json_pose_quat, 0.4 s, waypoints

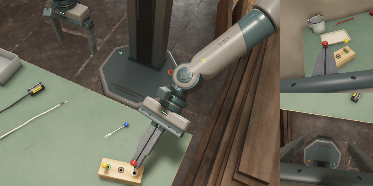R 522 15 134, 0 0 -100, 0 -100 0, 128. L 800 394 120, 84 -15 -52, -17 -99 0, 2. Camera 992 500 772, -50 -25 -83, -45 89 0
{"right": {"position": [0.522, 0.015, 0.134], "rotation": [0.001, 1.000, 0.000, -0.001], "gripper": 0.128}, "left": {"position": [0.800, 0.394, 0.120], "rotation": [0.042, 0.867, -0.076, 0.490], "gripper": 0.002}}

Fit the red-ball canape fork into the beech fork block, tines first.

{"right": {"rotation": [0.000, 1.000, 0.000, 0.000]}, "left": {"position": [0.800, 0.393, 0.112], "rotation": [0.042, 0.868, -0.075, 0.490], "gripper": 0.000}}
